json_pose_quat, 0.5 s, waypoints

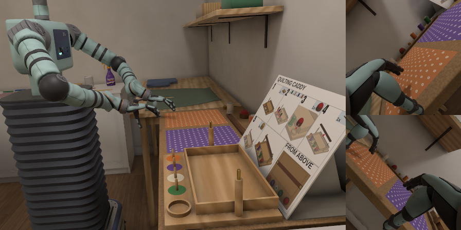R 464 -168 62, 47 6 -88, 87 11 47, 81, tips 13 -8 104, 18 88 105, 3 89 105. L 535 15 40, 34 -3 -94, -94 10 -34, 81, tips 13 8 104, 18 -88 105, 3 -89 105. Base. Camera 554 -1324 424, 1 96 -29, 100 -4 -7
{"right": {"position": [0.464, -0.168, 0.062], "rotation": [0.161, 0.641, 0.728, 0.183], "gripper": 0.081, "thumb": [0.013, -0.008, 0.104], "index": [0.018, 0.088, 0.105], "middle": [0.003, 0.089, 0.105]}, "left": {"position": [0.535, 0.015, 0.040], "rotation": [0.115, -0.659, 0.732, -0.127], "gripper": 0.081, "thumb": [0.013, 0.008, 0.104], "index": [0.018, -0.088, 0.105], "middle": [0.003, -0.089, 0.105]}, "base": [0.000, 0.000, 0.000]}

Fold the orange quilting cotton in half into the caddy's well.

{"right": {"position": [0.464, -0.168, 0.041], "rotation": [0.162, 0.641, 0.728, 0.183], "gripper": 0.067, "thumb": [0.013, -0.001, 0.104], "index": [0.018, 0.081, 0.106], "middle": [0.003, 0.079, 0.105]}, "left": {"position": [0.531, 0.015, -0.006], "gripper": 0.074, "thumb": [0.013, 0.003, 0.105], "index": [0.018, -0.085, 0.105], "middle": [0.003, -0.085, 0.105]}}
